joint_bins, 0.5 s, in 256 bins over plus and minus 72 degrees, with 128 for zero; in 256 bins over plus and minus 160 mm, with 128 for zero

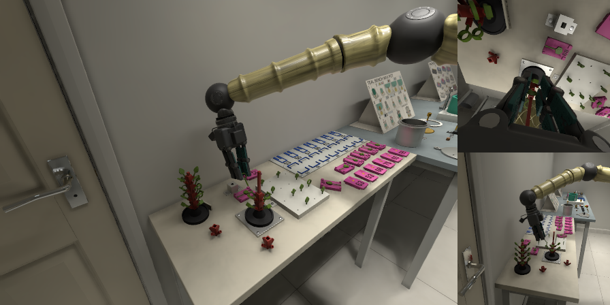R joints 100 2 62 56 -51 -86 48, 844 117 142, -34 1 -94, -5 -100 1, 19. Torso joints 664. Camera 400 473 506, 72 -52 -46, -61 -79 -7

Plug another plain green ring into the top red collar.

128 129 127 131 128 130 129 1 128
